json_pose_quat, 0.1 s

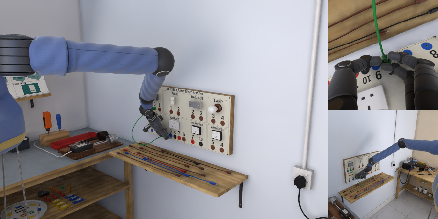R 1032 -430 935, 62 -18 -76, 62 71 34, 5, tips 0 -15 159, 15 19 161, -15 4 158. Base. Camera -832 -1059 1577, 92 31 -24, 32 -95 -1
{"arm": {"position": [1.032, -0.430, 0.935], "rotation": [0.343, 0.377, 0.859, 0.047], "gripper": 0.005, "thumb": [0.000, -0.015, 0.159], "index": [0.015, 0.019, 0.161], "middle": [-0.015, 0.004, 0.158]}, "base": [0.000, 0.000, 0.000]}

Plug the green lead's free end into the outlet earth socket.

{"arm": {"position": [1.030, -0.429, 0.932], "rotation": [0.388, 0.414, 0.821, 0.062], "gripper": 0.016, "thumb": [0.000, -0.020, 0.159], "index": [0.015, 0.019, 0.160], "middle": [-0.015, 0.017, 0.159]}}
